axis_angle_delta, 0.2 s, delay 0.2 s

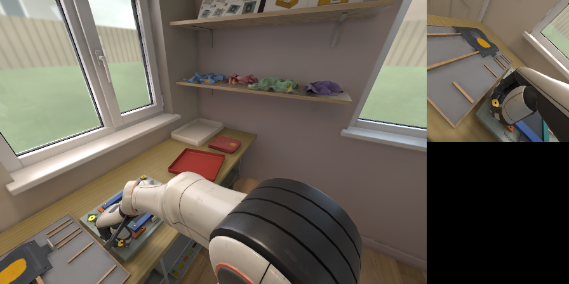R 490 106 841, 0 -1 -100, 87 49 0, 16, tips 21 47 176, 34 85 178, 9 84 178, -15 61 79, -32 59 72. Base. Camera 7 95 1452, 64 -59 -49, -68 -73 0

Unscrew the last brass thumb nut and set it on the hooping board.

position: 0.0 0.0 0.0; gripper: 0.1; thumb: 0.2 0.9 -0.2; index: -0.2 -0.8 -0.3; middle: 0.0 -0.2 -0.1; ring: 0.0 0.0 0.0; little: 0.0 0.0 0.0
base: 0.0 0.0 0.0
